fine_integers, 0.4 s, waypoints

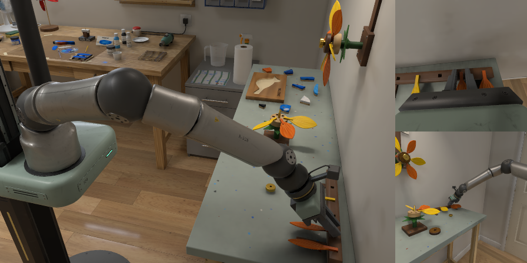R 802 -19 43, 67 -2 -74, -3 -100 0, 19. Camera 638 -639 658, -23 82 -53, 97 26 -1
80172,-1937,4278,29194,-368,11274,1879

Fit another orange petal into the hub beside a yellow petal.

80231,-1934,4791,29193,-359,11280,0
